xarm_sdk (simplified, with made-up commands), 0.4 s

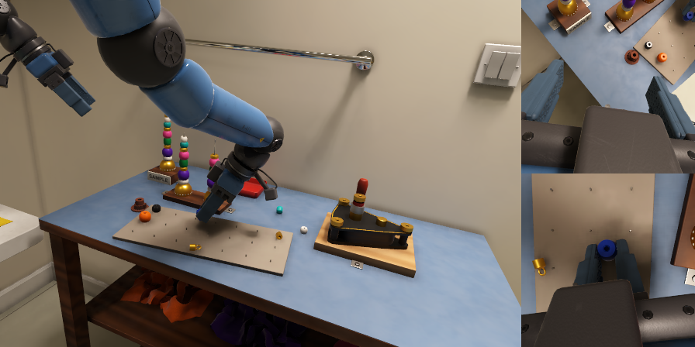R 488 -199 45, -19 48 -86, 93 38 0, 20. L 464 120 239, 45 -45 -77, -70 -71 0, 94. Camera -67 -547 399, 86 35 -36, 41 -91 10
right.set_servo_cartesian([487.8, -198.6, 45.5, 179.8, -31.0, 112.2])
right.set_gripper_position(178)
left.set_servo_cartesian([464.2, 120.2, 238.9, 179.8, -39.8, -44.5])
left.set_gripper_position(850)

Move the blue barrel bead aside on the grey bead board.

right.set_servo_cartesian([487.9, -198.4, 28.9, 179.7, -31.0, 112.2])
right.set_gripper_position(0)
left.set_servo_cartesian([464.2, 120.1, 239.1, 179.7, -39.8, -44.5])
